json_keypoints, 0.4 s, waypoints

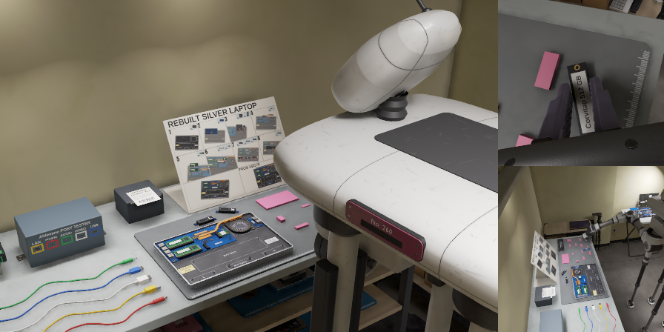R 621 -563 30, 22 -53 -82, -92 -39 0, 20. Base. Camera -446 740 962, 73 -53 -44, -59 -81 0
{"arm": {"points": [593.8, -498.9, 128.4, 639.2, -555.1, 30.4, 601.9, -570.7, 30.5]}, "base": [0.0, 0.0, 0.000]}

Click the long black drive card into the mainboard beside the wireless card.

{"arm": {"points": [640.8, -346.7, 173.0, 668.5, -411.3, 75.2, 649.2, -416.5, 75.2]}}
